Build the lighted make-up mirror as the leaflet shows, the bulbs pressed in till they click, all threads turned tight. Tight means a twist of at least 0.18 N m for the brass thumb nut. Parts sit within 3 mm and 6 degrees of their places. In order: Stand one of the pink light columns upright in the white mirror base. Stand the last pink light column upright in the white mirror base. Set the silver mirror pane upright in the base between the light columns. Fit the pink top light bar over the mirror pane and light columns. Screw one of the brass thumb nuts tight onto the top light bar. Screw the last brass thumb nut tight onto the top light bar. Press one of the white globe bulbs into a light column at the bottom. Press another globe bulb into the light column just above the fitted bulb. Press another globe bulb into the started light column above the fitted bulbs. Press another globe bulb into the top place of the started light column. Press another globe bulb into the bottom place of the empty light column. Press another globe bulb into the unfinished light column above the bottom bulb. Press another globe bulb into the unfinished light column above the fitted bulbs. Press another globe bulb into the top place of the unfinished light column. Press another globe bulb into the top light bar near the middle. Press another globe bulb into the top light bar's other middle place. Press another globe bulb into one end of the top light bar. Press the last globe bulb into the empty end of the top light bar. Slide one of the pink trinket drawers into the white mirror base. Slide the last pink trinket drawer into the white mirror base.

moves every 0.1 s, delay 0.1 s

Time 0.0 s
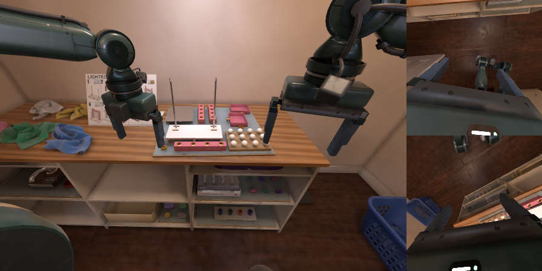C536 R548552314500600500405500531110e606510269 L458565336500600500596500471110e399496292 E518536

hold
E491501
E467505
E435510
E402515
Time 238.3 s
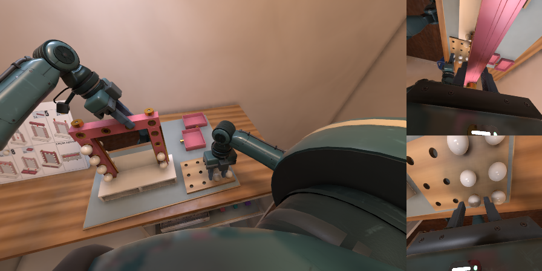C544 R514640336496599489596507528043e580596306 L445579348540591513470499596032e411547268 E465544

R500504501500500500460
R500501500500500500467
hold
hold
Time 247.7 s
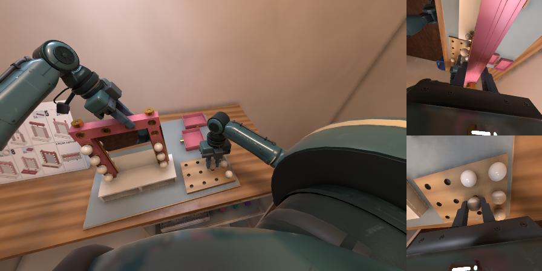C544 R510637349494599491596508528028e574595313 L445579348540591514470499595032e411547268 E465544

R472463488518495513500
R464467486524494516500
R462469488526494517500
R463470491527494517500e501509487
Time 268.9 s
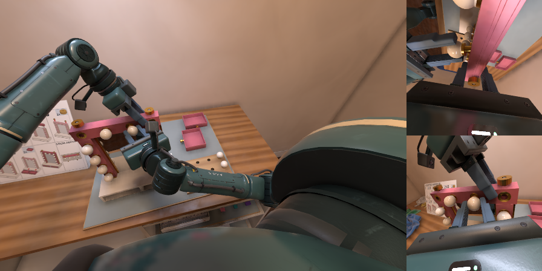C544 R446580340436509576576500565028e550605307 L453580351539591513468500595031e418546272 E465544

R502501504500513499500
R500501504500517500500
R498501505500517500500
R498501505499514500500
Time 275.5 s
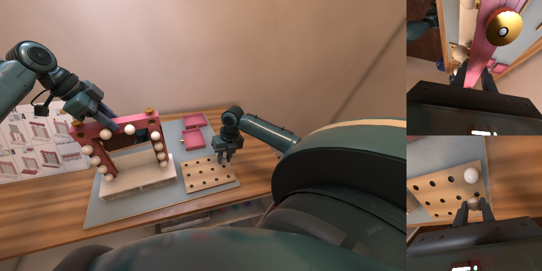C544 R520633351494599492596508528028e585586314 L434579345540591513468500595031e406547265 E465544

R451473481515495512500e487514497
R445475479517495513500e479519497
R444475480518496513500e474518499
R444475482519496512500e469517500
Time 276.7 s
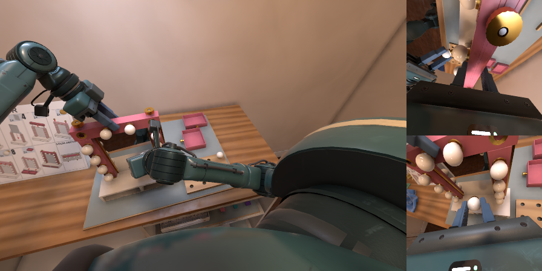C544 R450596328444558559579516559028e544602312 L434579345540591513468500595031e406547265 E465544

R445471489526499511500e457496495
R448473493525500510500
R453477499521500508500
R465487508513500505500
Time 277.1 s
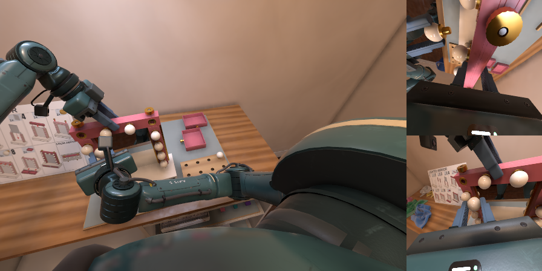C544 R426583322436522574576504564028e524601310 L434579345540591513468500595031e406547265 E465544

R478497515506500502500
R491501513
R498502506
hold
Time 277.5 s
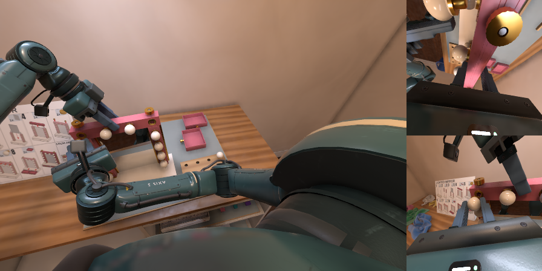C544 R415580325435509576576500565028e517597310 L434579345540591513468500595031e406547265 E465544

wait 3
R500501502
R500501503
hold
hold
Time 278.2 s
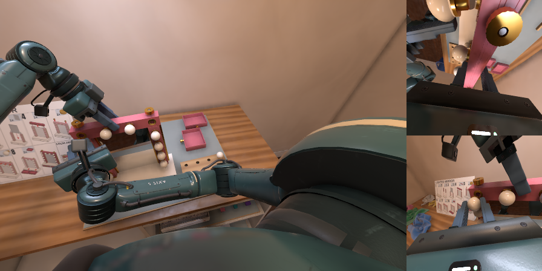C544 R415580326436509576576500565028e517597311 L434579345540591513468500595031e406547265 E465544

R500501501
hold
R499501502
R498500506500500501500
R498499511
R499500510499500501500
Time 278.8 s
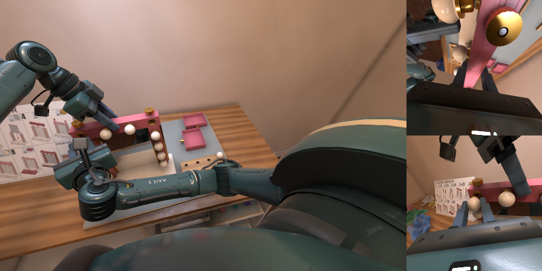C544 R414580327436509576576500565028e517597311 L434579345540591513468500595031e406547265 E465544

R501501506
R503501504
R503501504500501500500
R502501504500507500500
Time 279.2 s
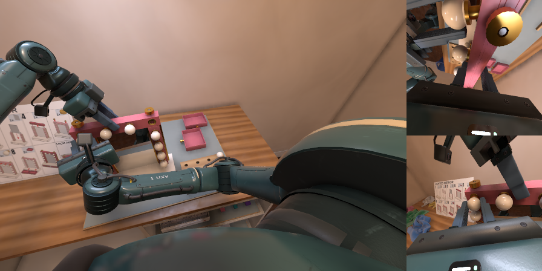C544 R415580329435509575576501565028e518597312 L434579345540591514468500595031e406547265 E465544

R500501504500513500500
R499501504500516499500
R497501504500516499500
R497501505500514500500
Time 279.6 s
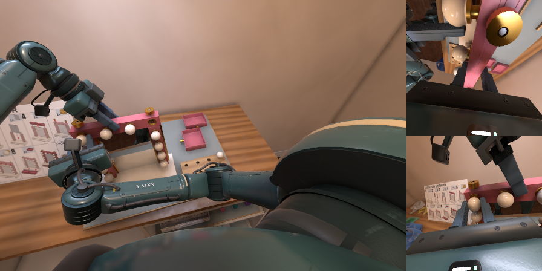C544 R414580330449509586586501551028e511597308 L434579345540591514468500595031e406547265 E465544

R496501505500511500500
R496501510500506500500
R495501515
R495501519
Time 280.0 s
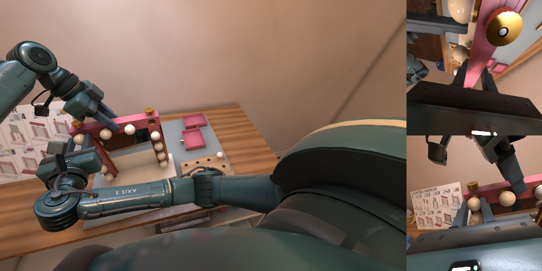C544 R412580331461509591592501540028e503595303 L433579345540591514468499595031e406547265 E465544

R494501522
R494502521
L504515497498500500500
hold
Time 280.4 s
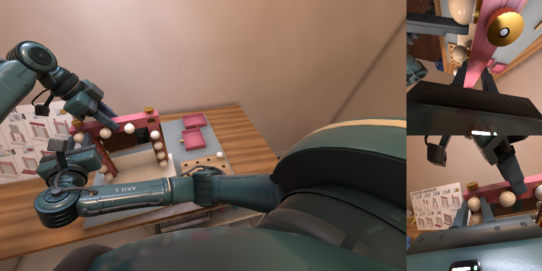C544 R412579332461509592592501539028e503594303 L433579346539591515468499595032e406547266 E465544

hold
R498502507
R501502498
R501502496
R501502498
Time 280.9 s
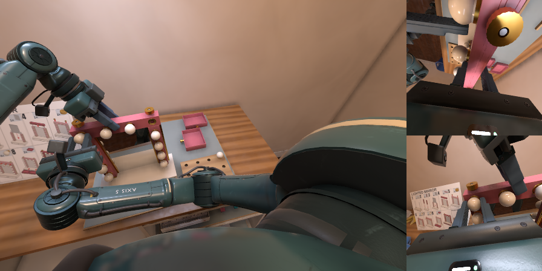C544 R413579331461508592592501539028e503595303 L434579345539591514468499595032e406547265 E465544

hold
hold
hold
R501502498499500500512
hold
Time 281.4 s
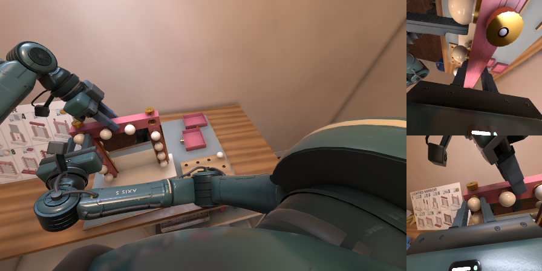C544 R413579331461508592592501539028e503595302 L434579345540591514468499595031e406547265 E465544

hold
hold
R501500496
R506499486
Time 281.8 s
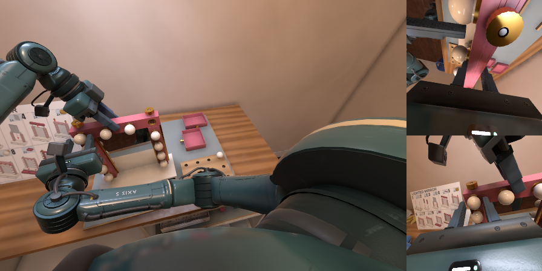C544 R413580330461509592592501539040e503595302 L434579345540591514468499595031e406547265 E465544

R517501482498500499500
R532506485494499498503
R546511496490499497500
R555515510487500496500
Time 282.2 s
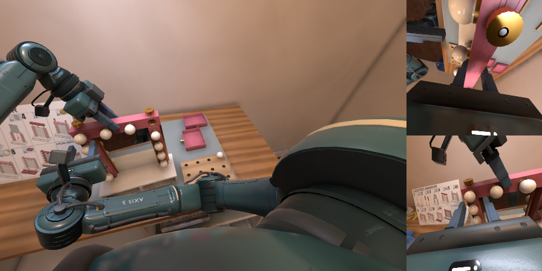C544 R421580323460513591592501540040e508599301 L434579345540591514468499595031e406547265 E465544

R559518520485500496500
R560520522484499496500
R560522523483499495500
R558523523482500494500
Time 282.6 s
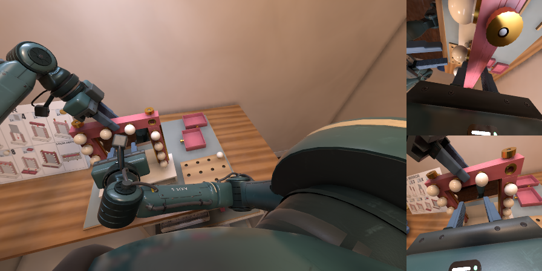C544 R446587329460534585591505541043e529605305 L434579345540591514468499595031e406547265 E465544

R557525524480500494500
R556527524479500494500
R555529524478500493500
R553531525477500493500
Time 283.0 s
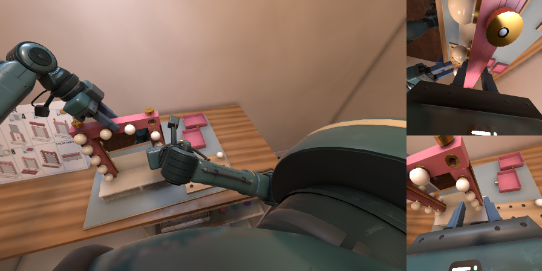C544 R471598339464561571591508540043e554605307 L434579345540591514468499595031e406547265 E465544

R551533525476501492500e543485501
R550535526474501491500e533486501
R547535526473501491500e523486505
R544536526472501490500e513486510
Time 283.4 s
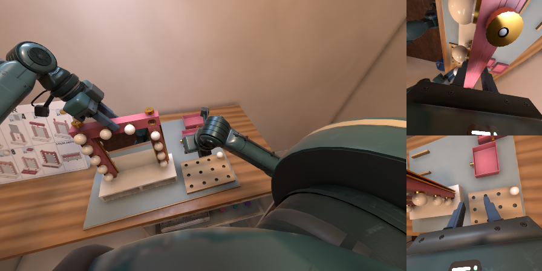C544 R494612350473586544593511535043e573598308 L434579345540591514468499595031e406547265 E465544

R540535525472500490500
R536532524473500490500e501480524
R530527520477501491500e501476527
R521519514484501493500e500480521
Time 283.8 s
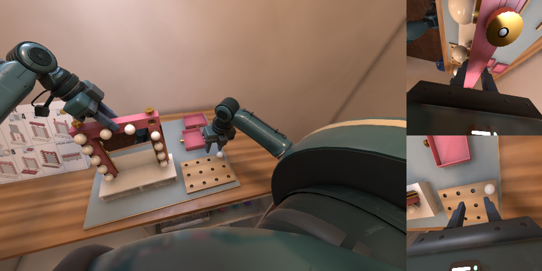C544 R512627361488599505595510530043e577591315 L434579345540591514468499595031e406547265 E465544

R512511509491501496500e499488513
R505505504
R501502501499500499500
hold
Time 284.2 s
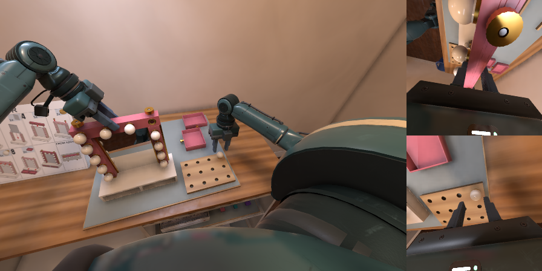C544 R519631365494599489596509528043e577585321 L434579345540591514468499595031e406547265 E465544

hold
hold
hold
R500512502
R500523503
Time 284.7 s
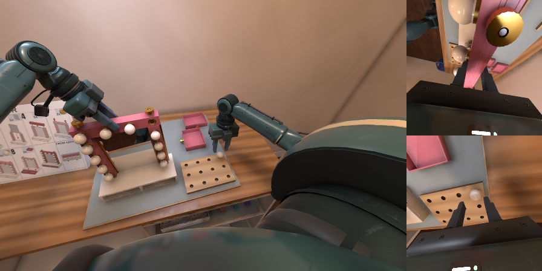C544 R519631365495599489596508528043e577585321 L434579345540591514468499595031e406547265 E465544

R500526502
R500521502501500500460
R500512502501500500460
R500505501500500500460
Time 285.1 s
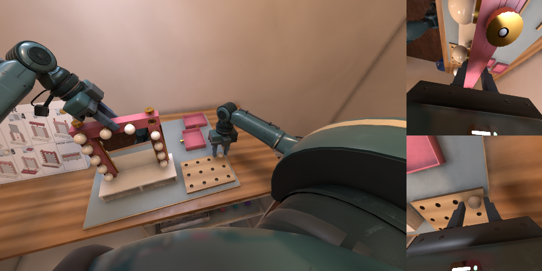C544 R519641365495599489596508528041e576587320 L434579345540591514468499595031e406547265 E465544

hold
hold
hold
R500500501
R500491501
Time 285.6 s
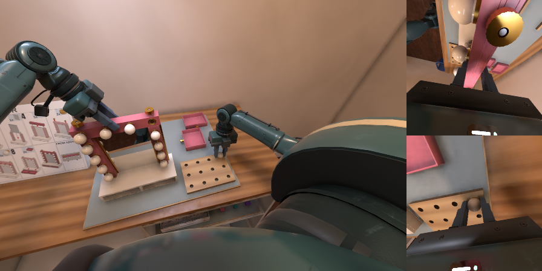C544 R519642365495599489596508528028e576588320 L434579345540591514468499595031e406547265 E465544

R498479501501500501500
R491468497505499504500
R482461491510497508500
R471461485518495513500e516499488
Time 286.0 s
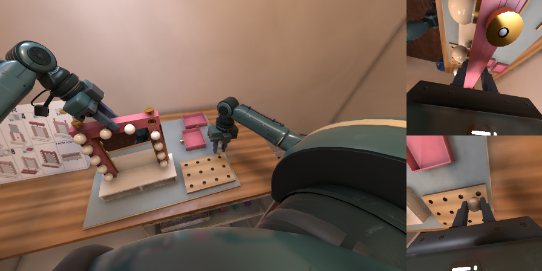C544 R517633365492599493595510529028e578585320 L434579345540591514468499595031e406547265 E465544

R462463481524494517500e516504483
R458464479526494518500e512506483
R458464480527494517500e506509485
R458463480528494516500e499513485
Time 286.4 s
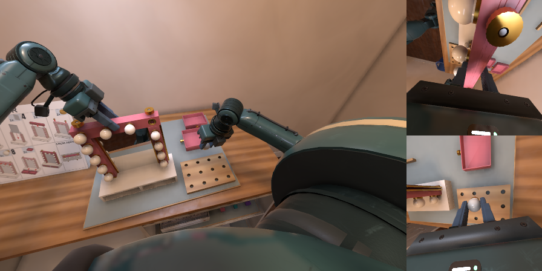C544 R500614355466590528588520543028e585586314 L434579345540591514468499595031e406547265 E465544

R458463480528494516500e493518485
R460463481529495515500e487521484
R463463481530497514500e483524482
R466464482530498514500e480525478
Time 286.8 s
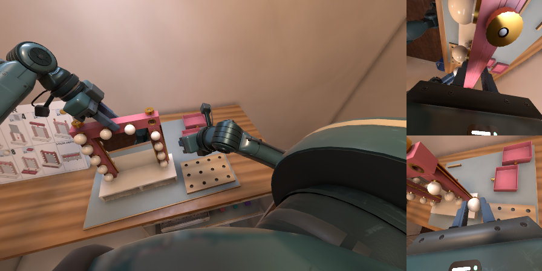C544 R482597346445560558579517559028e581594308 L434579345540591514468499595031e406548265 E465544

R468464483531499513500e479525475
R470468489529500511500e477522478
R472474495525501510500
R477485504516501506500
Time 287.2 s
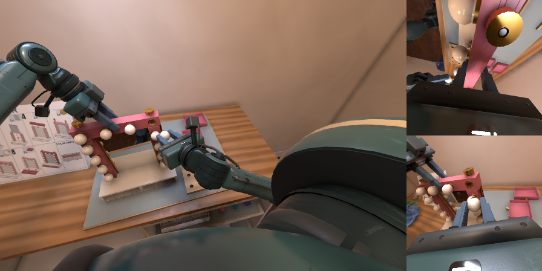C544 R468582339436519575576504564028e572604298 L434579345540591514468499595031e406547265 E465544

R484495511507500502500
R492500511
hold
hold
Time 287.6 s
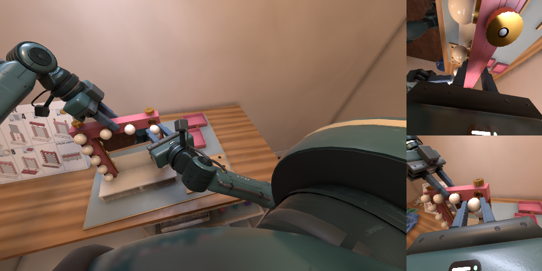C544 R462579341436509576576500565028e565607298 L434579345540591514468499595031e406547265 E465544

hold
hold
R498501508
R496501513
R498501512
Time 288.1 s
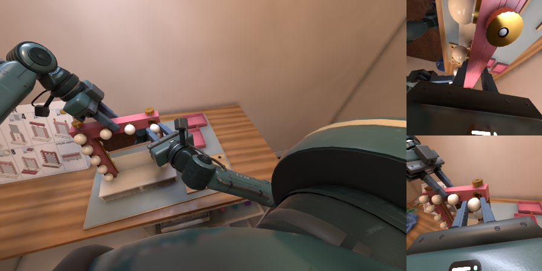C544 R462579343436509576577500564028e565607298 L434579345540591514468499595031e406547265 E465544

R501502507
R503502505
R503502504499501500500
R502502504499507500500
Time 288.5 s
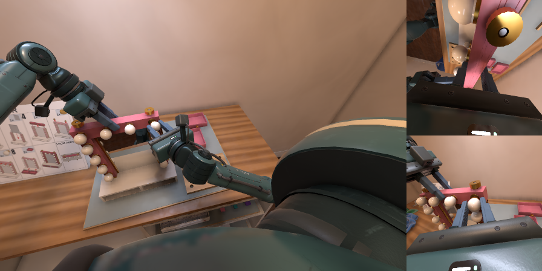C544 R462579345435508576576500565028e566606300 L434579345540591514468499595031e406547265 E465544

R501502504500513499500
R499502504500516499500
R498502505499516500500
R497502505499514500500
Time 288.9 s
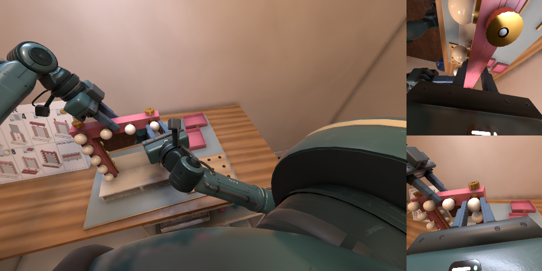C544 R461579346449508586586500551028e557610296 L434579345540591514468499595031e406547265 E465544

R497502506499511499500
R496502511499506499500
R495502516
R495502519500501500500
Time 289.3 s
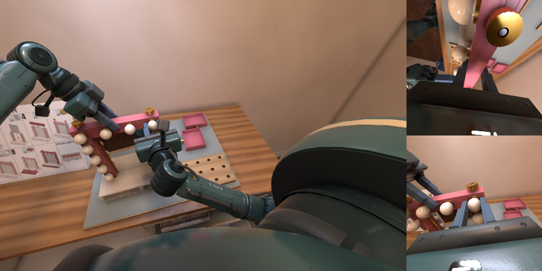C544 R460579347460509591592500540028e546612292 L433579345540591514468499595031e406547265 E465544

R494503521
hold
L504514495
R495503512
